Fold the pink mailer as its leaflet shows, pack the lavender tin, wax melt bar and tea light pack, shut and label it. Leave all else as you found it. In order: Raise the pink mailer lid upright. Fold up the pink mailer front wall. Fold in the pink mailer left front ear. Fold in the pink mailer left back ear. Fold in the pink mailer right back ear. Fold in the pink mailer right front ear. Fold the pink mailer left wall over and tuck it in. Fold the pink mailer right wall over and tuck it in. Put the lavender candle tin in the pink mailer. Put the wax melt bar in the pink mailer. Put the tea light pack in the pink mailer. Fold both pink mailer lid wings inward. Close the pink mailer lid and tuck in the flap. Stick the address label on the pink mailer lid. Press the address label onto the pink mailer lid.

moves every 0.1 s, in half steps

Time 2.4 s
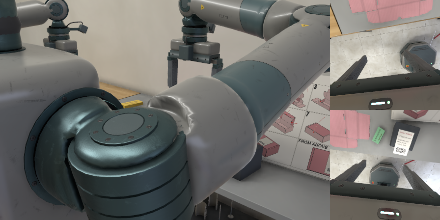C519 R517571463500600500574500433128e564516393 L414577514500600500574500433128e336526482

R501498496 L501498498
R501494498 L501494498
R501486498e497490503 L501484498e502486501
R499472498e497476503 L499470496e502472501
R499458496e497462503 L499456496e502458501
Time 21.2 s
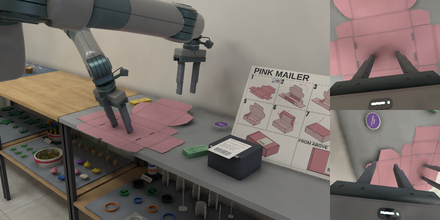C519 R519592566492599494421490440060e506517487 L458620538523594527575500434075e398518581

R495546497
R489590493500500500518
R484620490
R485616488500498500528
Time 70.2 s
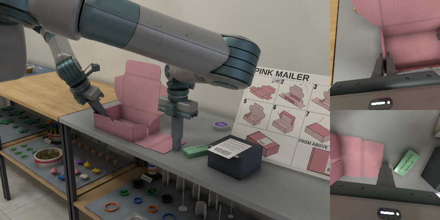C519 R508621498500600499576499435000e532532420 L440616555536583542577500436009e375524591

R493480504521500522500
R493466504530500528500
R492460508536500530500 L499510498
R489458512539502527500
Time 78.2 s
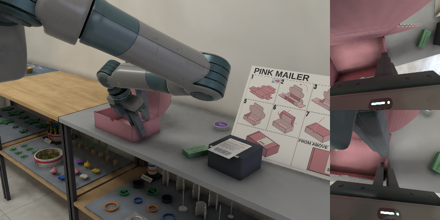C519 R478616518531589535575500434009e522545443 L481605525518597483572476436000e402512580

L495522503
L493526504
L493534504
L490538506
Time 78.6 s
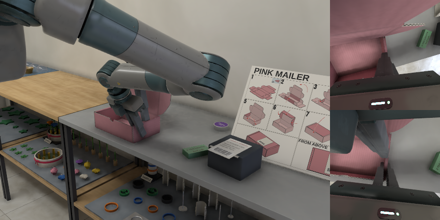C519 R478617518531588535575500434010e522545443 L481605525520597483572474436000e401513580

L490538506
R498498499500500500513
hold
L493536504
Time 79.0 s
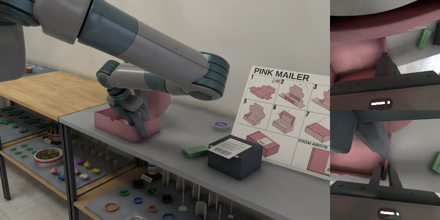C519 R477616518531589535575500434023e522545443 L481606525520596482572473436000e400514581

hold
hold
hold
R502498501
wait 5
R502500501
hold
hold
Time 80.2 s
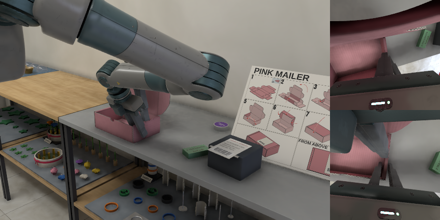C519 R478616518531588535575500434023e522545443 L481606525520596482572473436000e400514581

R502500501 L490502506
L483470508e498470506
L455456530e468458527
R496490499498500501500 L427452549e435460545
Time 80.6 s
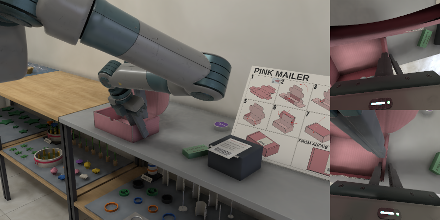C519 R479617519531589534575500434023e523545443 L480604526519597483572475436000e398510582

R494460498489500510500 L404462568e407466556
R496426499478500521500 L398472575502500501510
R505408495472500530500 L404480584
R518410488470500536500 L410490590505502503520
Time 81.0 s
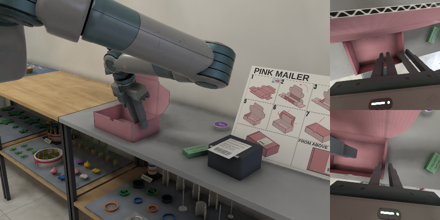C519 R478607518522594525575500434023e526536444 L462597540519597484572475435010e380505592

R537430477473498539500 L416496594507504504500e402482534
R559452466479498540509 L418498594507504504511e408478528
R583468460487498536500 L419498595508504502500
R603478461490500529515 L419500597510504503510
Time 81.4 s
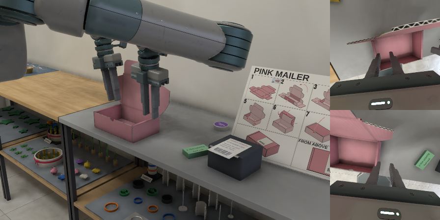C519 R486597514502599512575507434032e533525433 L449597555517598487571479433031e363501598

R619488471495500513500 L418500599510504503500
R626498483498500501512 L420500601510504503511
R626508508500500492500 L426502603510504503500e422490506
R622516532501500490509 L437504608509504504510e435488504
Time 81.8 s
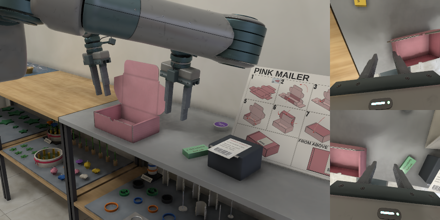C519 R510596510494599509574510434059e535521422 L433597575516598493570484430052e346500600

R611524556501500488500e498500522 L462510612509506504500e467494502
R605530571501500488508e489510565 L491516615512506503506e498504501
R599534582501502488500e485514583 L529522609512506503500e540512498
R592534590501502488508 L560526596512504503500e571518496
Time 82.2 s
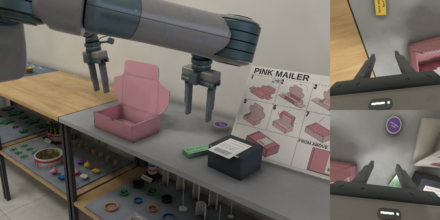C519 R529601522500600509575507434076e534522431 L430599595514599498567489427068e343500600

R589536594501500488500 L584530582512504503500e600526491
R587534593501500488508 L598530569512504503505e616530485
R587534593501500488500 L603528564510504501500e617534479
R581532587501502488500 L606528563510504501503e619538471
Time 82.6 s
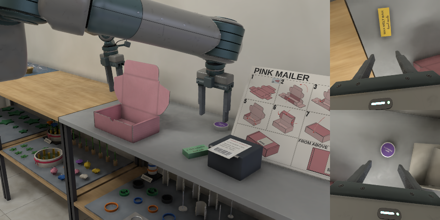C519 R545608538505599509575503434092e528524449 L446605609511599503565495425073e360504598

R555522560 L606528563510504501500e624542462
R525508531502500492500 L600526559510504501500
L569518537
L536506513
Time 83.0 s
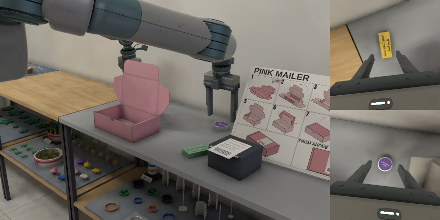C519 R553611546509599510575500434092e524525459 L463610620511599507564499423076e379511592

hold
hold
L498500499
hold
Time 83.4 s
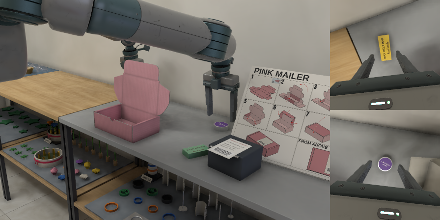C519 R552610546509599510575500434092e524525458 L464610620511599508564499423076e381511591

hold
R497498497
L501498496
hold
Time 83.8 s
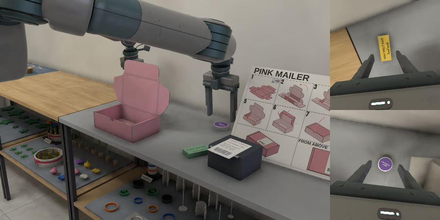C519 R552610546509599510575500434092e524525458 L465610620511599508564499423076e381511591

hold
hold
R499516498
R497536495
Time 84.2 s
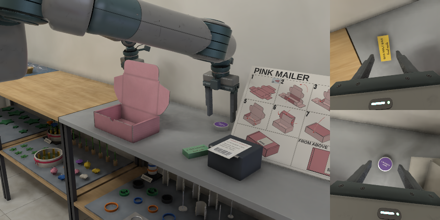C519 R552611546509599510575500434092e524525458 L465610620511599508564499423076e381511591

R498550493
R500550494
R499534496
hold
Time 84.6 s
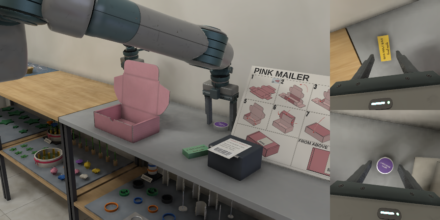C519 R552619545509599510575500434092e522530459 L465610620511599508564499423076e381511591

hold
hold
R499498498500500500462
R499498498
